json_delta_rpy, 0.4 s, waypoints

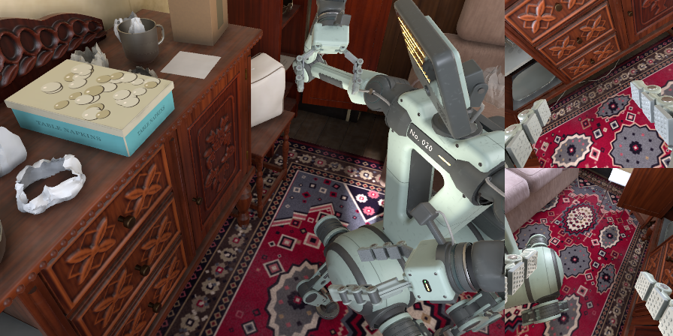R 266 -210 978, 35 69 -63, 90 -43 3, 116. L 454 207 922, 52 -59 -62, -84 -50 -22, 100. Camera 737 487 1487, -27 -69 -67, -93 37 0

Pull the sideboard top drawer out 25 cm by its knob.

{"right": {"position": {"x": 0.4, "y": 0.3, "z": 0.0}, "rotation": {"roll": 0.0, "pitch": 0.1, "yaw": 0.0}}, "left": {"position": {"x": 88.5, "y": -65.8, "z": -42.5}, "rotation": {"roll": -6.4, "pitch": 2.8, "yaw": 6.0}, "grip": 0.77}}
